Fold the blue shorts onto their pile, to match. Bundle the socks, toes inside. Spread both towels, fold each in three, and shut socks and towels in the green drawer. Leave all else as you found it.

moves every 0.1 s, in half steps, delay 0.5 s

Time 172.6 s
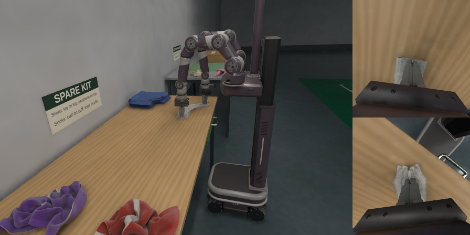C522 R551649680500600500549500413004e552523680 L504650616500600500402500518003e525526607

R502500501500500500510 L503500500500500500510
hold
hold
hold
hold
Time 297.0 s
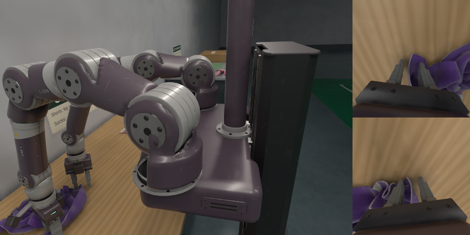C522 R397649435497600499592504539034e436533434 L397649378497600502420496560031e423527366

R495502496502500501492 L496500505500500500492
R497502498502500501492 L499502502500500500492
L500502500500500500495
hold
L503500500
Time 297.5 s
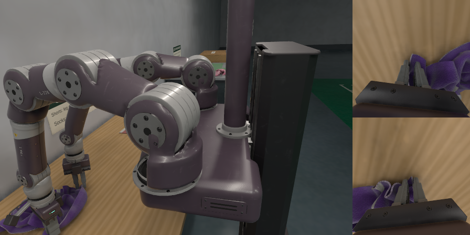C522 R395649435497600498592504539016e436534433 L395649379497600502420496560017e423528367

hold
L504502498
R506502499
L503502500
R504504498 L503502500
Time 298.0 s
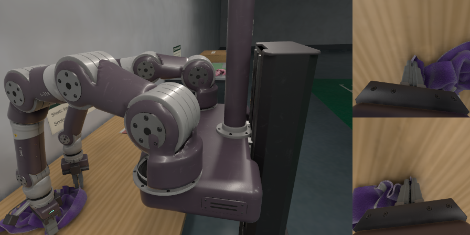C522 R394648434496600499592504539007e436534433 L395649380497600502420496560003e423528367

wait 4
L503504500
hold
L504502498
hold
hold
hold
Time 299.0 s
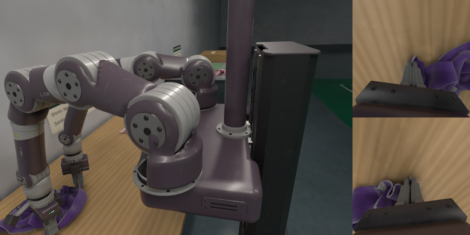C522 R394648434496600499592504539007e436534433 L395650380497600502420496560003e423529367

hold
R504502498
hold
hold
hold
R506504499
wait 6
L503504500
hold
L504502498
hold
hold
hold
hold
